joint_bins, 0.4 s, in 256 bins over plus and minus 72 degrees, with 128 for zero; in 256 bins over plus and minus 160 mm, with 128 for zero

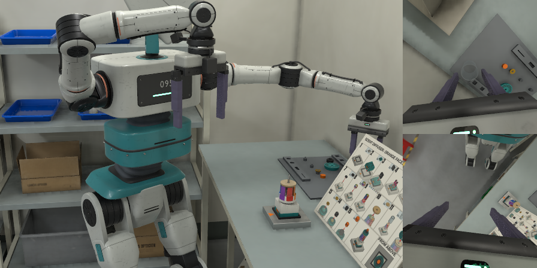R joints 132 22 -104 85 -52 98 -120, 431 -93 1166, 0 0 -100, 0 100 0, 128. L joints 86 66 -92 50 92 -85 93, 472 623 883, 0 0 -100, -94 -34 0, 70. Torso joints 353. Base. Camera 1350 -830 1514, -74 60 -31, 62 78 1

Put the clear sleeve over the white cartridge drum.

128 128 128 128 128 128 128 255 120 126 129 125 130 135 127 140 128 128 128 128
